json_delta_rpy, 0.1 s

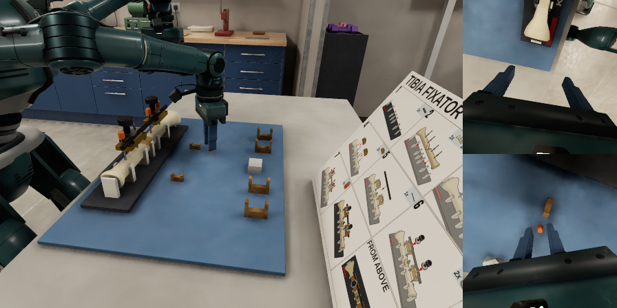R 521 82 875, 0 0 -100, -50 86 0, 26. L 353 241 1023, 0 0 -100, -100 -1 0, 90. Base. Camera 679 -619 1225, -12 87 -47, 99 15 2

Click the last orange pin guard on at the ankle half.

{"right": {"position": {"x": -0.5, "y": 0.0, "z": -2.3}, "rotation": {"roll": 0.0, "pitch": -0.2, "yaw": 0.0}}}
